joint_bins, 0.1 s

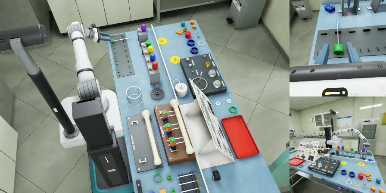R joints -4 74 61 -67 73 -47, 741 -148 60, 0 -88 -47, -100 0 0, 42. Torso joints 614. Base. Camera -826 -175 1466, 56 -8 -82, -21 -98 -5

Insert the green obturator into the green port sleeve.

130 132 126 127 126 129 97 128 128 128 128
